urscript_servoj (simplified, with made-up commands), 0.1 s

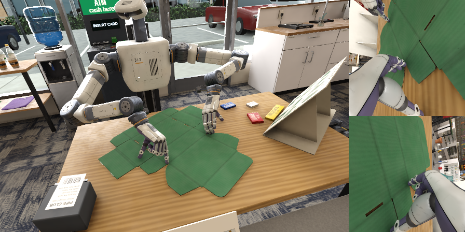R joints 62 30 -61 97 44 -68 -10, 641 -87 16, 37 -27 -89, 53 85 -4, 69, tips 15 -12 123, 16 100 125, 6 43 74, -10 40 67, -21 39 60. L joints 70 66 -78 123 55 -54 -3, 527 230 16, 37 28 -89, -53 85 5, 96, tips 15 12 123, 21 -107 124, 4 -107 125, -13 -107 122, -28 -104 102. Torso joints 558. Base. Camera 1178 -124 528, -83 20 -53, 28 96 -7
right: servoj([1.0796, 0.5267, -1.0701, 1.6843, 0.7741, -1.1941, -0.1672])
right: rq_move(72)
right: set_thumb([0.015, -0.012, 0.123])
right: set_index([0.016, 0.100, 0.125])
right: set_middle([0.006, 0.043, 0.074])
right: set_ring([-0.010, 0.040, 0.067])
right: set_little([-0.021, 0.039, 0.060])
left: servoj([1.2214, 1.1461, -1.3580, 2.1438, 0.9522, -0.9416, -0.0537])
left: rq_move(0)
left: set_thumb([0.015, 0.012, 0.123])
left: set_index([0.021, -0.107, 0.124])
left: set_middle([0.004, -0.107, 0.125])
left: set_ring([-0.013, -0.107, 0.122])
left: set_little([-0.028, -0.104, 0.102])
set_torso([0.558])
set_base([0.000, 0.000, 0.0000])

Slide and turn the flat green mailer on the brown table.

right: servoj([1.0816, 0.5231, -1.0761, 1.6712, 0.7797, -1.2022, -0.1758])
right: rq_move(111)
right: set_index([0.018, 0.092, 0.127])
right: set_middle([0.007, 0.043, 0.074])
left: servoj([1.2230, 1.1384, -1.3630, 2.1375, 0.9554, -0.9541, -0.0596])
left: set_index([0.023, -0.098, 0.126])
left: set_middle([0.004, -0.106, 0.125])
